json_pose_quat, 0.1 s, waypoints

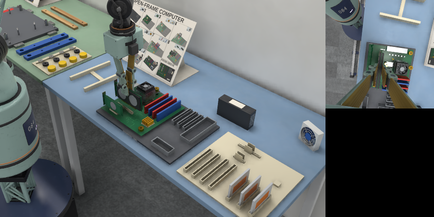R 557 -15 911, 2 -1 -100, 70 72 1, 15. Base. Camera 700 -1223 1744, 0 79 -61, 100 1 1
{"arm": {"position": [0.557, -0.015, 0.911], "rotation": [0.010, 0.377, 0.926, -0.001], "gripper": 0.015}, "base": [0.000, 0.000, 0.000]}

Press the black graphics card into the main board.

{"arm": {"position": [0.541, -0.007, 0.903], "rotation": [0.002, 0.376, 0.927, -0.002], "gripper": 0.000}, "base": [0.000, -0.001, 0.000]}
